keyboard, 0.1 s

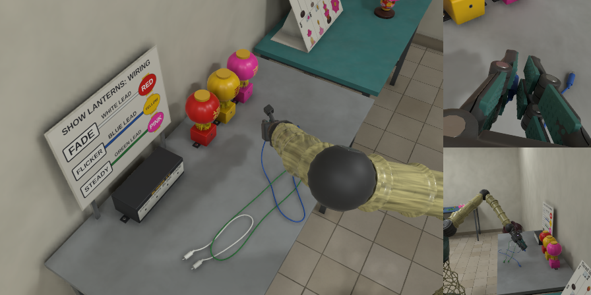R 168 1035 1011, -7 64 76, 100 -1 9, 11. Base. Camera 1142, 1 75 66, 100 -1 0

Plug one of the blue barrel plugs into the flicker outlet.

> a16 r2 s16 k2 q3 x5
